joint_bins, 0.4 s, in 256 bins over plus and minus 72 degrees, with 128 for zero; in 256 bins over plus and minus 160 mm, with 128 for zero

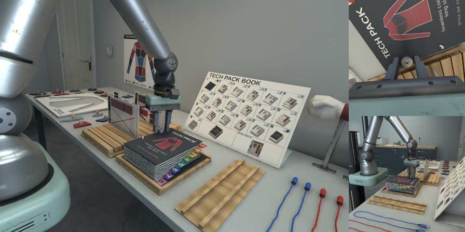R joints 0 18 -8 122 4 41 -82, 451 -50 85, 0 0 -100, -95 32 0, 33. Torso joints 503. Camera 12 -493 349, 71 62 -33, 68 -73 8

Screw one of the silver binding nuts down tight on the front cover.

141 128 143 128 121 128 45 77 128
